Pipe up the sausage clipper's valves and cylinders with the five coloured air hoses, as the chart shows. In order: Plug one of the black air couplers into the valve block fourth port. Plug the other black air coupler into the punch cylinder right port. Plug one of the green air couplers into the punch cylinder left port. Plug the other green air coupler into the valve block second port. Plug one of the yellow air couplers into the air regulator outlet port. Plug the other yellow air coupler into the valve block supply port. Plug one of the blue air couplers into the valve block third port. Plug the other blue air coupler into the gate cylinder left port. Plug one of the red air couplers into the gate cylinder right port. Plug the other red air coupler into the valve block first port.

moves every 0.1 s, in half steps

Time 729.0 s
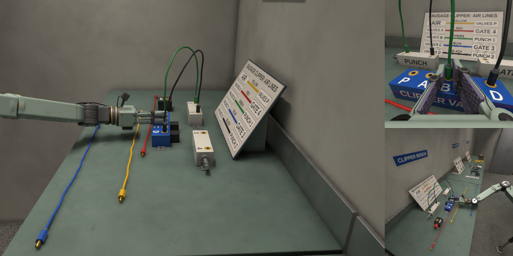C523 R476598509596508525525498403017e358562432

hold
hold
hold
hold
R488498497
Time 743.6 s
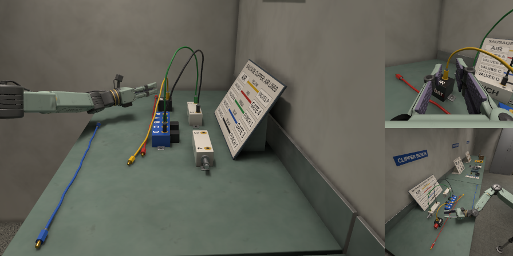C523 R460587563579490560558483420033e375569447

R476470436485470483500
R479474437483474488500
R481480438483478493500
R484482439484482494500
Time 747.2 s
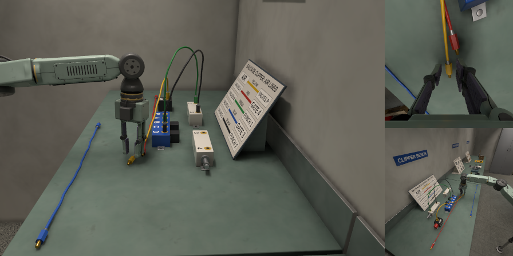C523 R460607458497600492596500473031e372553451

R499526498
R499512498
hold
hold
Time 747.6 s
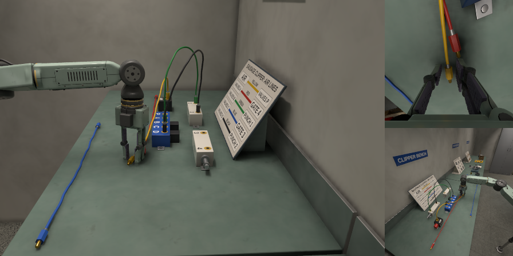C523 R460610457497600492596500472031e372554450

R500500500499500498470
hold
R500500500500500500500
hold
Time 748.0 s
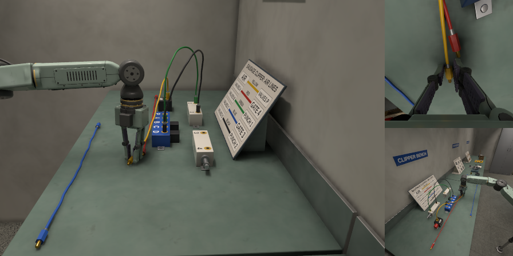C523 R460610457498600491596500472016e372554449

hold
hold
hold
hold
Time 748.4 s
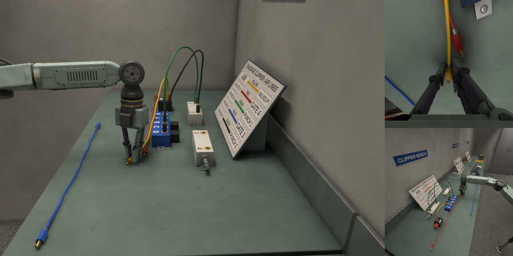C523 R460610457498600491596500473015e372554449

R500498500
R500488500
R500474500
R500460500
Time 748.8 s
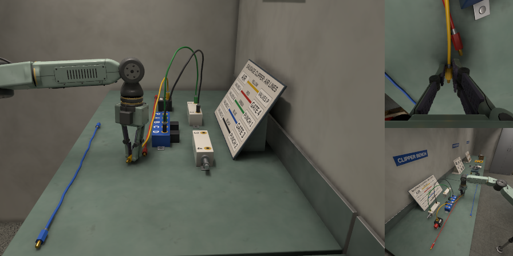C523 R460608457498600491596500473014e372553450

R500452500
R500454500
R500464500
R501478502
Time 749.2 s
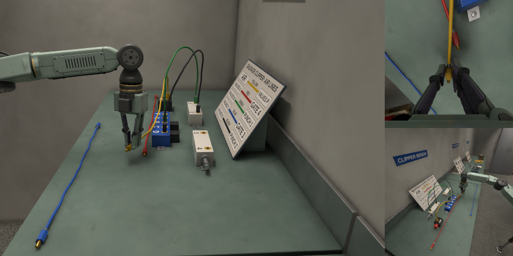C523 R460599457498600491596500472014e372550452

hold
hold
hold
hold
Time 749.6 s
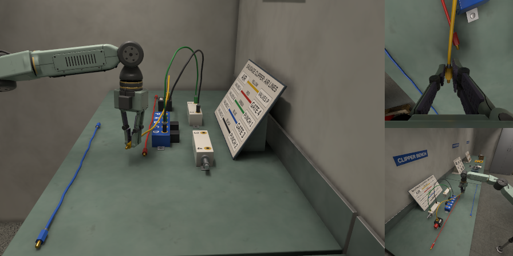C523 R460598458498600491596500473014e373550453

hold
R501488502513502498500
R500476504524504495500
R502474508538506491500
R504478513549508487500
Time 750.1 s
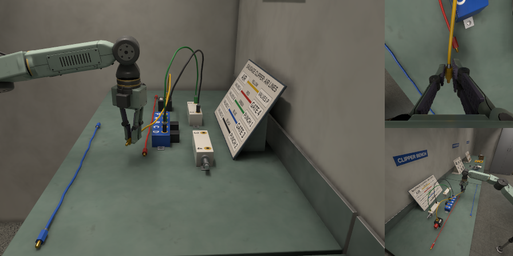C523 R460594459501600507595501470014e371551450

R507480519557510484500
R507482523556512482500
R506482526554514478500
R507482528553516477500
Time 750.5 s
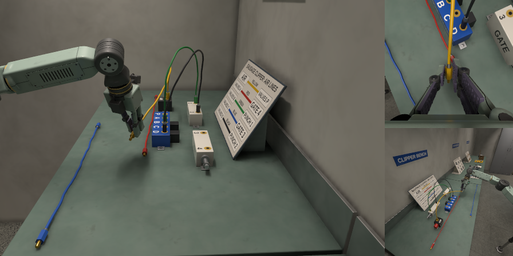C523 R462590463515588544593503463014e365558439

R506482531552518475500
R508482534549520472500
R507482537546522471500e432566442
R505480538545524469500e428568448
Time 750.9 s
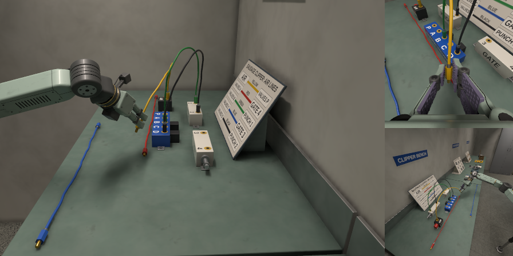C523 R463586470539562568587501450014e352571426

R502482537539526470500e433570457
R502484537534526470500e441574466
R501484539530524470500
R501484539526524470500
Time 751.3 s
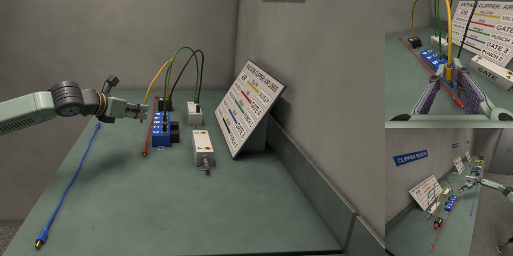C523 R464582478562533571576498435014e339585419

R499486540522522472500
R499488538518522473500
R499490538515520475500
R499488536511518477500
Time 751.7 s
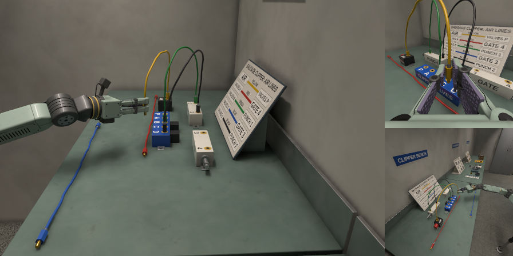C523 R463579486577510563563494423014e333591416

R500490533508514480500
R500492529506512486500
R499494525506510488500
R498496523504508489500
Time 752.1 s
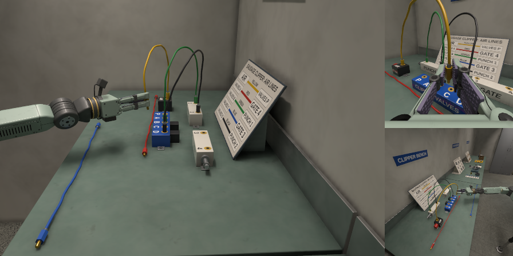C523 R463578493583497555555492417014e332581416

R500496527501508488500
R501496535503510488500
R502498550503514488500
R504500564503516488500
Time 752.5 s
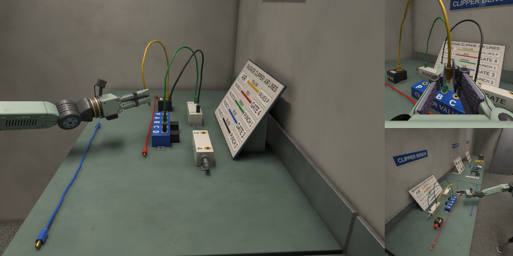C523 R463577501586488549548489413014e338565420

R510506575500518491500
R514512580501518497500e576466552
R518520580501518506500e573480549
R522526574502516514500e567490548
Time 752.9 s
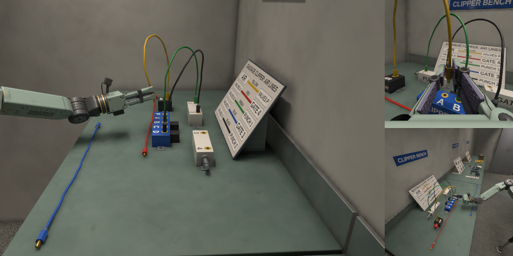C523 R466580517592486538536489407014e353557431

R525528561501514521500e562502546
R526532554503514525500e555508540
R525530539503512525500e543498539
R522530527502510523500e533498533
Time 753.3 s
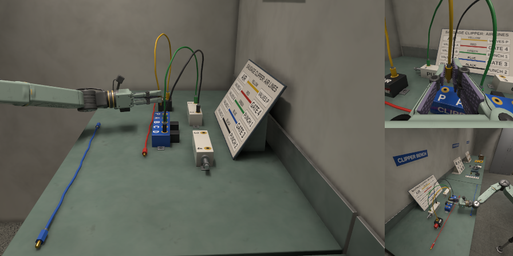C523 R471586528596501528528495404014e364557440

R520528515503508516500e527520518
R520526508502504508500e520528508
R512516503e511518504
Re503504501
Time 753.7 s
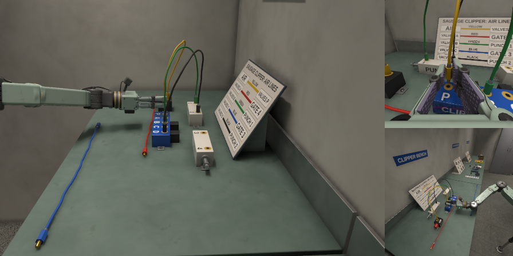C523 R475591531597508525525498403014e369561442

hold
hold
hold
R500500500
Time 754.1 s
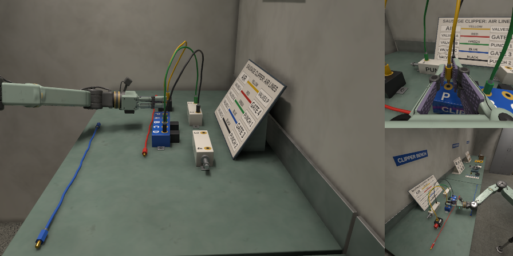C523 R475591531597508525525498403014e369561442

hold
hold
hold
hold
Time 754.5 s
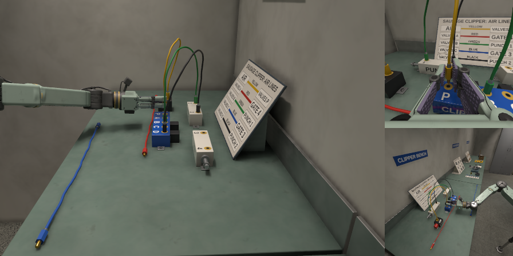C523 R475591531597508525525498403014e369561442

hold
hold
hold
R500508500
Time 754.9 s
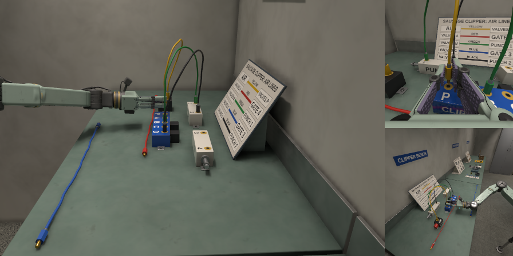C523 R475591531597508525525498403014e369561442

R500514500
R500516500
R500514500
R500514500
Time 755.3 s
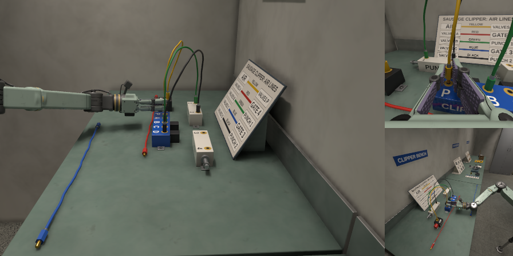C523 R475594531597508525525498403014e369563442

R502516499
R502518499
R500522500499500503500
R503530501499500507500
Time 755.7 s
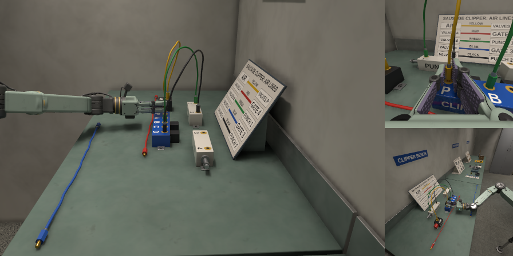C523 R475596531597507525525498403014e370566442

R503534501497500508500
R503542501498500510500
R503550501499500512500
R504550500
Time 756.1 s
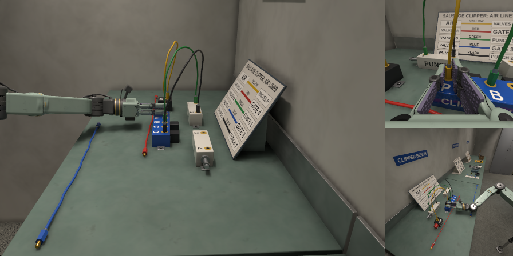C523 R475598531597508524525498403014e371567442

hold
hold
R502532499
R502522499500500509500
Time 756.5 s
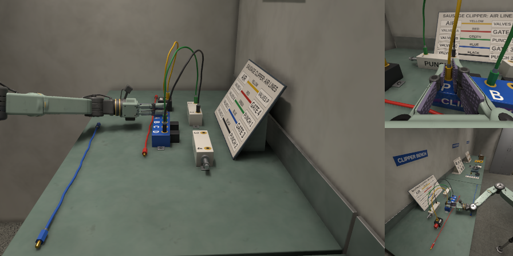C523 R475598531597508524525498403014e371567442

R500508500500500504500
R500498500501500502500
R500496500
hold
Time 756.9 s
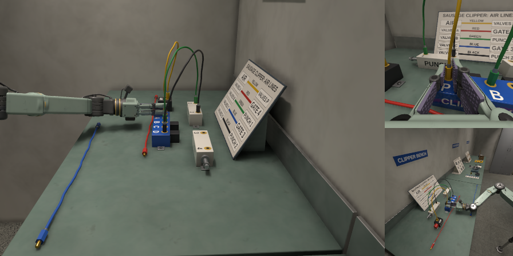C523 R475598531597508524525498403014e370566442

hold
R500496500502500499514
hold
hold
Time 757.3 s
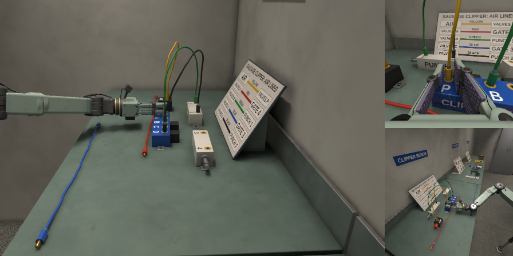C523 R475597531597508524525499403026e370566442

hold
hold
hold
R482498495
R455494489
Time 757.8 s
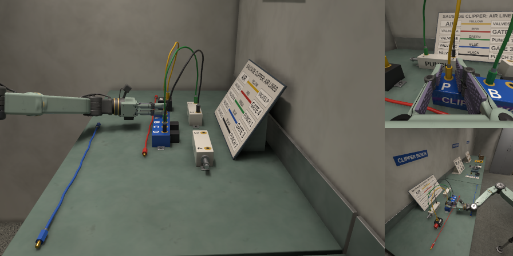C523 R472597530597508525525499403028e369566441

R444492485509508509500
R454494487523520520500e488472499
R468498489532528529500e503478512
R473502491536532534500e510482515
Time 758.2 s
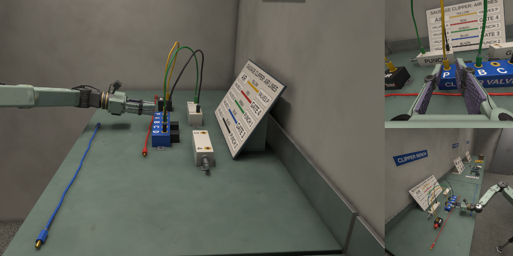C523 R463596527597520512509518402028e366562440

R475504490534532535512
R473508491533532537500
R471508490532532538500
R463508489532532538500
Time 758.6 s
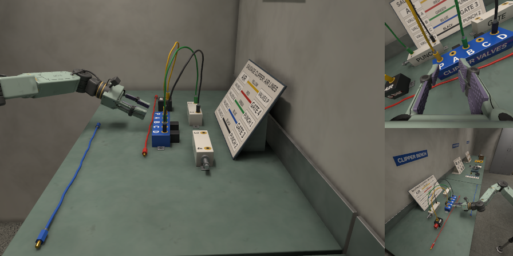C523 R457597525590544498479539411041e368559442

R458506487531532541500
R451504486529532542500
R445502487527532542500
R439500489525532543500
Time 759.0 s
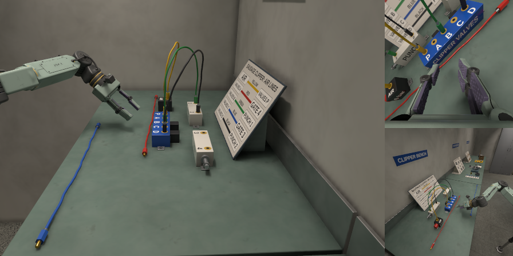C523 R446598522571570491446545428040e369559443

R435496489523532544500e501490506
R430492489523534544500e500490504
R430488489523534544500e499494503
R431486491523534544500
